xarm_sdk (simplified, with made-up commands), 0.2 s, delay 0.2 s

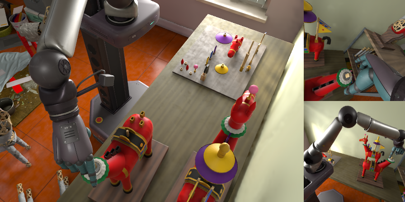R 478 -542 1111, 3 -1 -100, 84 -55 3, 64, tips 15 -7 124, 15 102 125, 6 44 75, -10 40 66, -21 39 60. Base. Camera 734 -622 1672, -37 45 -81, 77 63 0
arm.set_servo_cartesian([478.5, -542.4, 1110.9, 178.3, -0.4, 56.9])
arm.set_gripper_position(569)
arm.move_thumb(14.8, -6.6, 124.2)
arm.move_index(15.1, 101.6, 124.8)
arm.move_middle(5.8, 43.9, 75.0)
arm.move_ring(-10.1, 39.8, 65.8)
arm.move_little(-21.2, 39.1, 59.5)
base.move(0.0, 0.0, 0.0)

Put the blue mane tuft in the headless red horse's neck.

arm.set_servo_cartesian([469.4, -471.1, 1134.5, 178.4, -0.4, 66.2])
arm.set_gripper_position(308)
arm.move_thumb(14.8, 14.9, 124.5)
arm.move_index(14.6, 81.3, 125.5)
arm.move_middle(5.8, 43.9, 74.7)
arm.move_ring(-10.2, 39.8, 66.0)
arm.move_little(-21.4, 38.8, 59.0)
base.move(0.0, -0.1, 0.0)
